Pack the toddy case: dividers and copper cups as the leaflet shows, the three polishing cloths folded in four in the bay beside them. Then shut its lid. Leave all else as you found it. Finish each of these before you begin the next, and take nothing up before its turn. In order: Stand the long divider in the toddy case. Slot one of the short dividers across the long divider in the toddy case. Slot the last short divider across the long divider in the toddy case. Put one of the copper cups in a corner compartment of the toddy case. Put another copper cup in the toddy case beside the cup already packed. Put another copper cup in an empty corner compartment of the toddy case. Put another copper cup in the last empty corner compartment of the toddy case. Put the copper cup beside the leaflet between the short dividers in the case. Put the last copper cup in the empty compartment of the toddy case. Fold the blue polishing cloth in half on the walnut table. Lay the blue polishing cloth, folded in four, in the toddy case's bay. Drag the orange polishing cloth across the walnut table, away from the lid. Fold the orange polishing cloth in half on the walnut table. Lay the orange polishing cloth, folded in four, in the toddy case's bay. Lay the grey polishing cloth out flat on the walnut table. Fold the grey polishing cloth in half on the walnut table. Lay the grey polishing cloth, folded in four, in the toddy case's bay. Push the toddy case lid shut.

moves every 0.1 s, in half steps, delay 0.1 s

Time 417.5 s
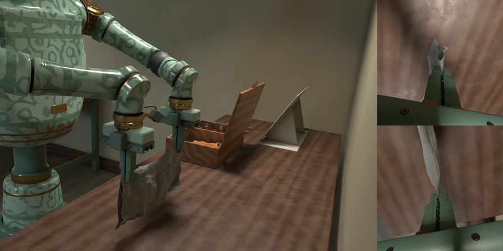C516 R472584421500600499589500455002e408516388 L499584474500600500589500455002e479527543

R500500500 L500498500
R505502497 L505502497
R511506493 L511506493
R518510491 L519510490
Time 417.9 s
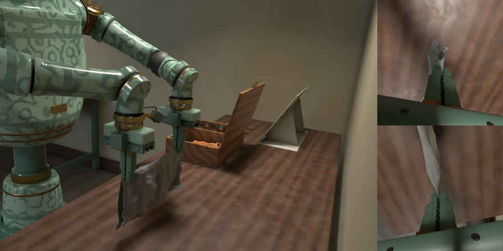C516 R472584421500600500589500455002e409516389 L499584473500600500589500455002e479527542

R523514488 L525512489
R519518490 L521516491
R510520495 L510520495
R495524503 L492526504
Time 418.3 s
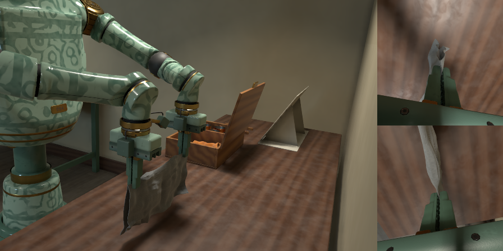C516 R476588419499600500589500455002e411518392 L503587471500600500589500455002e478528539

R481526510 L479528509
R473528514500500497500 L473528514498500499500
R470528514498500496500 L471526515497500497500
R470528514498500496500 L470528517498500496500
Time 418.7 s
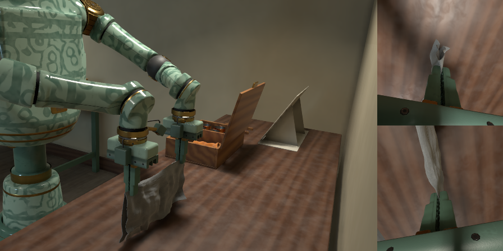C516 R473593421501600499589499455002e407521391 L500593473501600499589499455002e476531543

R470528514497500495500 L469526515497500495500
R469528515497500495500 L470526517498500493500
R469526515496500492500 L471526515496500492500
R470526514496500492500 L471528515496500492500
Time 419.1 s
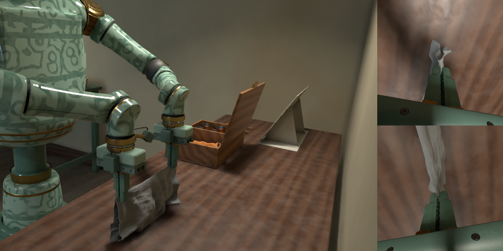C516 R467599424505600497589494455002e403525389 L493599476505600498589494455002e474535548

R470526514496500492500 L470528514495500493500
R469528515497500495500 L471526515498500493500
R470528514497500495500 L471526515498500493500
R470528514495500493500 L471526515496500492500
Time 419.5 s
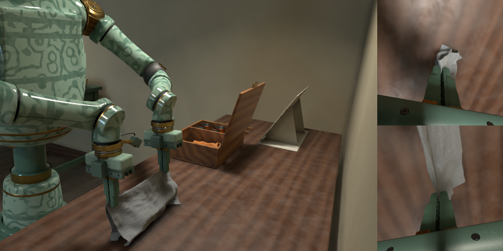C516 R461605427510599495588488455002e399529388 L487605479510599495588489455002e471539553

R470526514495500493500 L471526515495500493500
R469526515496500492500 L470526517495500493500
R471526515496500492500 L470526517498500493500
R470528514495500493500 L470526514498500493500
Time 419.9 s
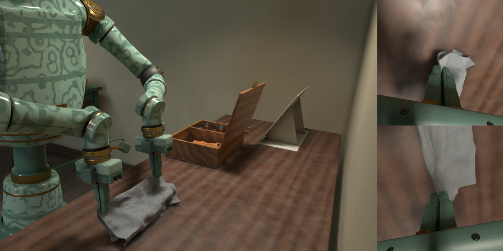C516 R455610430516598492588482455002e394533387 L481610482515598492588483455002e468543558

R470526514495500493500 L470528514496500492500
R470526514496500492500 L471528515496500492500
R470526514496500492500 L470526517496500492500
R470526514495500493500 L470526517496500492500
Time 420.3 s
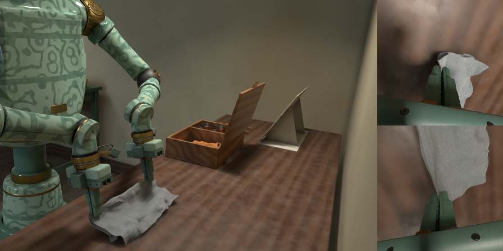C516 R449616433521597489586476455002e390537388 L475616485521597490587477456002e464546562

R470526514495500493500 L470526517496500492500
R470526514497500495500 L471524515497500495500
R469524515497498495500 L469522515498500496500
R470518514 L471518515
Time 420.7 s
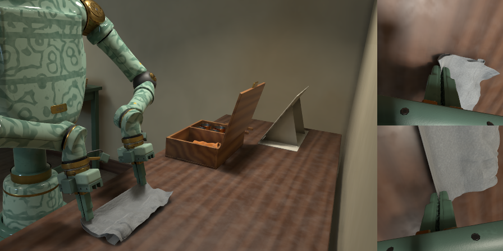C516 R442621436525596487585472456002e387541390 L469621489525596487585472456002e460549566

R474510512 L473512514500500497500
R479506509 L480506512
R484504507 L488504508
L493502505
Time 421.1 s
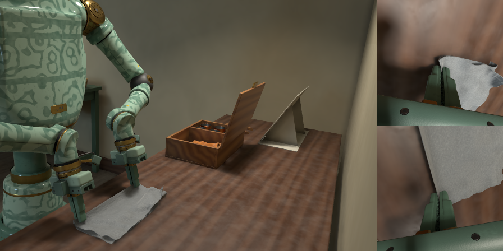C516 R438624439526596486585470457002e384543390 L464623491526596486585470456002e457550567

hold
hold
hold
hold
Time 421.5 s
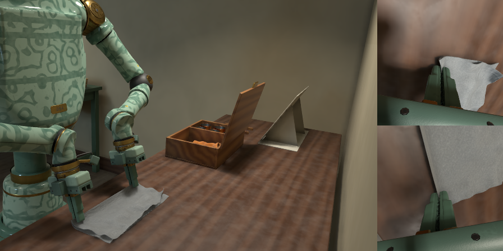C516 R437624439526596486585471457002e384543390 L464624491526596487585471456002e457550568

hold
R500500500500502500524 L500500500500500500524
hold
hold
hold
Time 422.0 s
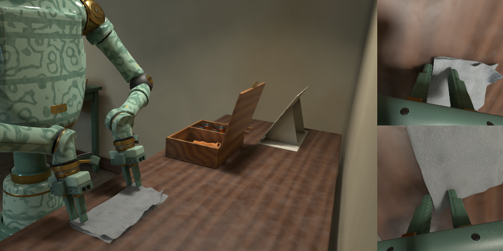C516 R437624439526596486585471456026e384543391 L464624491526596487585471456026e457550568

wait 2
R497492500 L495484503
R495484503e504492493 L490468505
R493476505 L489456501500504500500
R490470505 L491454495502510501503
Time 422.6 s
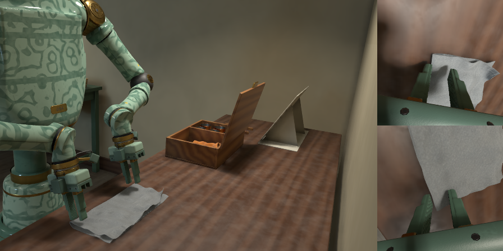C516 R436621440526596486585470456026e385542389 L462618492526596486585470455026e458549569

R492466501503498500500 L500460484504520501500
R491464495503498500505 L508472475507530501504
R492466488507500501500 L510478469509534502500
R494468482510500501506 L512478468507534504500
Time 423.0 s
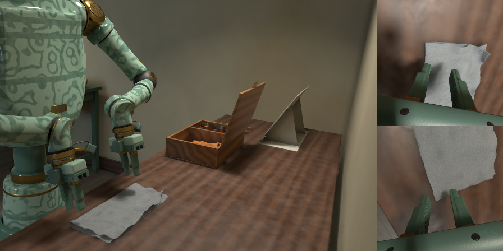C516 R434614439526596489585472456031e383539385 L463612488522596486575474439030e462547566

R495468478512498502500 L512478468506536502500
R495470475513498503505 L513478469506536502504
R495470475516498503500 L512478471506534502500
R496470473514498502505 L510478469506534502500
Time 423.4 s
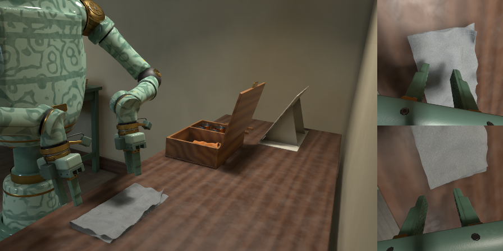C516 R433608433525597498586477455041e378532378 L466607481517598485558478421034e467543560

R496470473514498502500 L512478471507534501500
R495470475514498502505 L512478471507534501504
R495468475514498502500 L512478471506534502500
R498468475513498503504 L512478471507536504500
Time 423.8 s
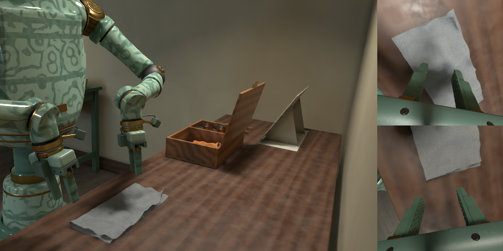C516 R433601428524597508587482454051e371525373 L468603475512598487536483408038e471540553

R498470475513498503500 L512478471506536502500
R496470473514498502505 L512478471506534502504
R495468475514498502500 L512478471506534502500
R495468475514498502505 L512476471507534501500
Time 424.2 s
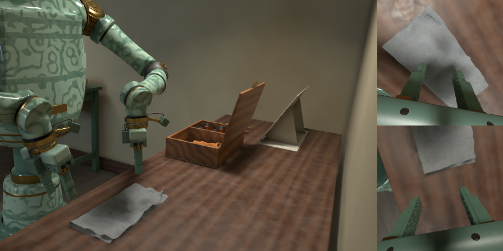C516 R432595422522596518588488454060e366519369 L471599469507599490512489401042e474536546

R495470475514498502500 L512478471507534501500
R496470473514498502505 L511478472506534502504
R498468475514498502500 L511478472506534502500
R495468475513500503505 L513478472506534502500
